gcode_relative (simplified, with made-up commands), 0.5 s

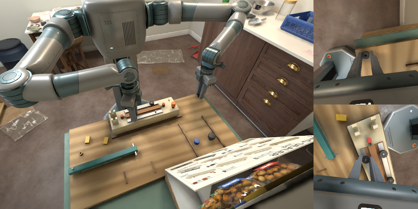R 506 -59 97, 0 0 -100, -88 47 0, 24. L 440 359 35, 0 0 -100, 100 -3 0, 24. Base. Camera 982 -131 688, -63 25 -73, 36 93 0

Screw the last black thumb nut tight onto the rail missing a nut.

T1 G91 G1 X0.0 Y0.0 Z0.0 A-0.1 B-0.2 C-61.6 S0.2
T2 G91 G1 X0.0 Y0.0 Z0.0 A0.0 B0.0 C0.0 S0.0
